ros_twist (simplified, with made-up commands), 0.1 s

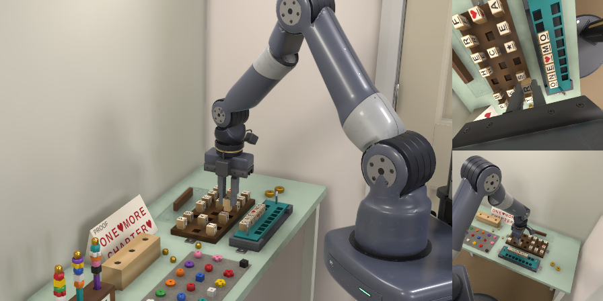R 225 -424 83, 1 0 -100, -67 75 0, 19. Base. Camera 939 1095 836, -40 -85 -35, -91 42 2

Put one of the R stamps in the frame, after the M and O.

twist: {linear: {x: -0.202, y: -0.044, z: 0.006}, angular: {x: 0.00, y: 0.00, z: 0.00}}
gripper: {position: 0.000}
cmd_vel: {linear: {x: 0.000, y: 0.000}, angular: {z: 0.00}}
